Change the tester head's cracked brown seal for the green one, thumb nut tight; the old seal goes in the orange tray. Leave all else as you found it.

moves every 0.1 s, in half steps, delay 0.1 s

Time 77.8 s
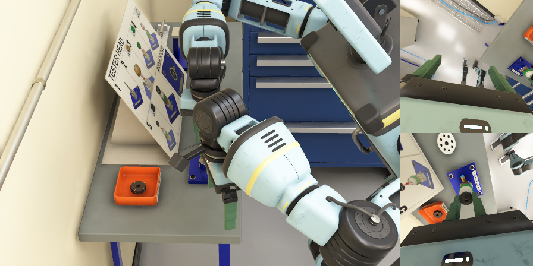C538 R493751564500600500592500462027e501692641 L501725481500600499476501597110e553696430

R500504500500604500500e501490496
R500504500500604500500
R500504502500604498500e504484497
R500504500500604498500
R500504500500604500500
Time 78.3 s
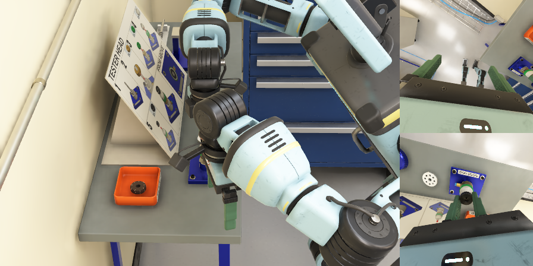C538 R493751565500600500519500402027e502688641 L501725481500600499476501597110e553696430

R502504500500606500500
R502504500500606498500e504486497
R500504500500604500500
R500504500500604500500
R500504500500606500500
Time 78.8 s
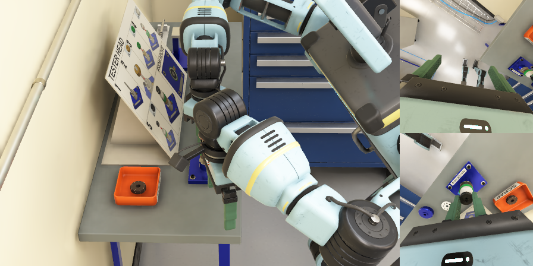C538 R493751565500600500428500431027e503685640 L501725481500600499476501597110e553696430

R500504500500598500500e503484496
R500504500500560500500
R500504500500520500500
hold
hold
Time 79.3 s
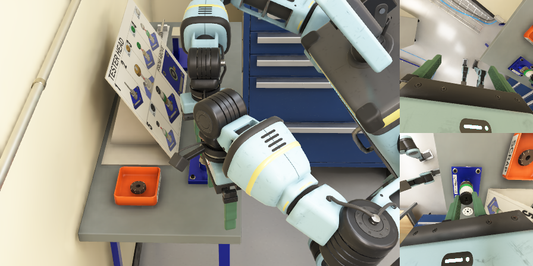C538 R493751565500600500402500481027e504683640 L501725481500600499476501597110e553696430

R500504500500500500515
R500504500500500500511
hold
hold
R500500500500474500500
